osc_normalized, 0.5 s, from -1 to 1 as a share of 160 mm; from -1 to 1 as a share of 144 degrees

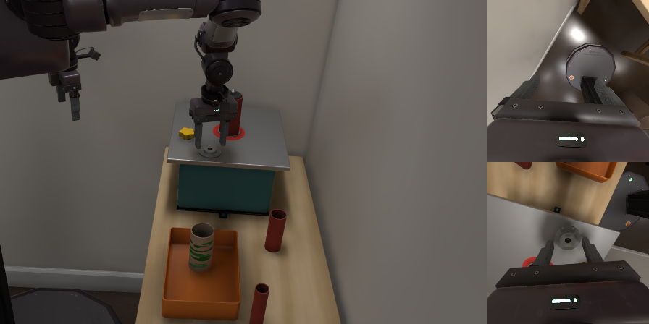R 469 -117 223, 0 0 -100, -98 19 0, 57. L 221 254 192, 0 0 -100, 0 -100 0, 110. Base. Camera -173 -1101 939, 51 66 -55, 83 -55 11

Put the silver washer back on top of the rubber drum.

[-0.002, 0.002, -0.078, 0.000, 0.000, 0.000, 0.53, 0.000, 0.000, 0.000, 0.000, 0.000, 0.000, -1.00, 0.000, 0.000, 0.000]
